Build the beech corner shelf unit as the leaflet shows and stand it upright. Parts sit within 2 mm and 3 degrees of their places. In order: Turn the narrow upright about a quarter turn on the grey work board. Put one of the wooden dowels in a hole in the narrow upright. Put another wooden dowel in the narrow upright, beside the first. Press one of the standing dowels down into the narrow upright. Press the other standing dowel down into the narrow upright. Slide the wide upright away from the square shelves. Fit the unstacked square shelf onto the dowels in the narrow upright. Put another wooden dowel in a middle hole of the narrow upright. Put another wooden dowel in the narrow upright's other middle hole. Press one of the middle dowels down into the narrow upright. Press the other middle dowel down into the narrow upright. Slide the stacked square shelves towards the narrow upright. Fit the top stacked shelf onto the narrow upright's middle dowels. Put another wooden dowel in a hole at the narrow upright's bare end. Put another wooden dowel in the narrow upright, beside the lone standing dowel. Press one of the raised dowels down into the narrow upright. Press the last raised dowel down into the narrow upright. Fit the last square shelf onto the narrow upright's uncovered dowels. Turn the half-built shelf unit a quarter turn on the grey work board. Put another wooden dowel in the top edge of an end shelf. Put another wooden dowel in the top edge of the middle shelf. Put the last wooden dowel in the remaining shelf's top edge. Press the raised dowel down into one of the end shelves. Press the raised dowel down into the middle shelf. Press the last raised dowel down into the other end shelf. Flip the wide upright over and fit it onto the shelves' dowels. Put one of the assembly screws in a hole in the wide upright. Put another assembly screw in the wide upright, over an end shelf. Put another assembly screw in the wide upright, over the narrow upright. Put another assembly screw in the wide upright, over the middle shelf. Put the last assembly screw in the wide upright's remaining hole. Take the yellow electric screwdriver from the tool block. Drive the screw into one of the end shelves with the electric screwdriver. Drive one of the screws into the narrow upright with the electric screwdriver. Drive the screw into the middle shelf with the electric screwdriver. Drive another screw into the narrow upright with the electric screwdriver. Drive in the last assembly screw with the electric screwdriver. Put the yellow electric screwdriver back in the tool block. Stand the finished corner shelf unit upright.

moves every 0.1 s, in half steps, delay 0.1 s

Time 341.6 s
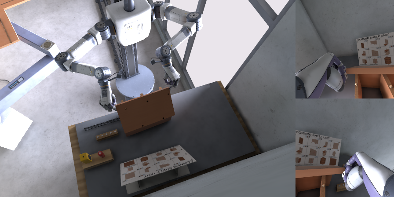C564 R451775366534588468484472405000t521544581i517549625m506543574r490540566l478539560e366762442 L532773400491589454430527566000t521456580i517452625m506456574r490460566l478462559e576737501

R502540562i506472484 L458538549i504521489
R506540555 L460536542i504519490
R509540547 L461534532i504518491
R512536538 L463532525i504517491
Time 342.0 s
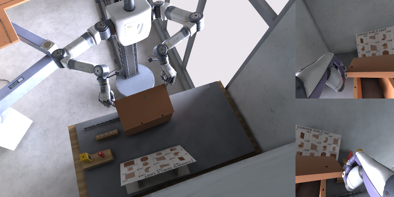C564 R448784375534588468484472405000t521544581i517548625m506543574r490540566l478539560e360764448 L529782409491589455430527566000t521456580i518455623m506456574r490460566l478462559e579740502

R514532534t500501499 L466528519i503516492
R515530533 L469526516e494506491
R517522526 L470516512i503517492
R519510520t501501499i505473485 Li503517492
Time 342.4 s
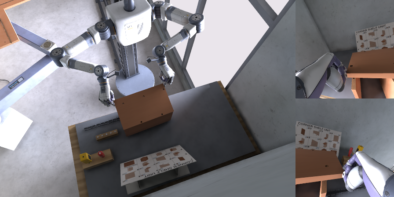C564 R446790378534588468484472405000t520544580i517548625m506543574r490540566l478539560e357764450 L528788412491589455430527566000t521456580i517453624m506456574r490460566l478462559e579742502

hold
L476494498i503516492
hold
Li503515493
